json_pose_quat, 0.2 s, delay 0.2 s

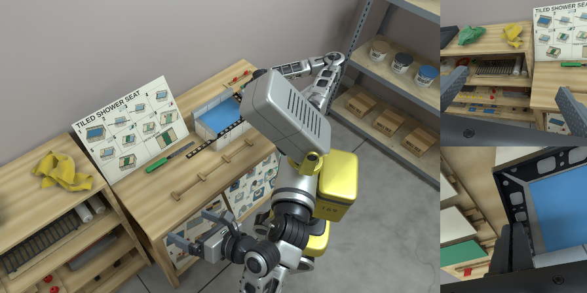R 304 -468 107, 27 -22 -94, 63 78 0, 2. L 298 304 430, 89 -28 -37, -42 -81 -41, 110. Base. Camera 143 596 1196, 15 -57 -80, -96 -26 0
{"right": {"position": [0.304, -0.468, 0.107], "rotation": [0.168, 0.329, 0.927, -0.061], "gripper": 0.002}, "left": {"position": [0.298, 0.304, 0.430], "rotation": [0.042, -0.769, 0.305, -0.561], "gripper": 0.110}, "base": [0.000, 0.000, 0.000]}

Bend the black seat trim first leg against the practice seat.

{"right": {"position": [0.307, -0.460, 0.106], "rotation": [0.165, 0.279, 0.945, -0.050], "gripper": 0.016}, "left": {"position": [0.297, 0.304, 0.430]}}
